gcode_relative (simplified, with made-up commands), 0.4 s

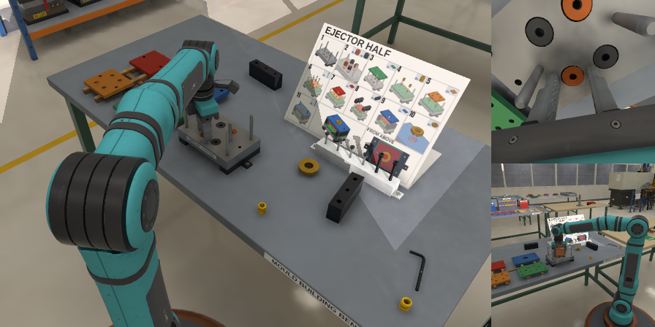R 391 419 62, 0 0 -100, -9 -100 0, 35. Base. Camera 25 -404 793, 38 62 -69, 86 -51 1

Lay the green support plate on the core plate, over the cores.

G91 G1 X0.7 Y0.5 Z21.9 A1.1 B-0.9 C-1.0 S75.7
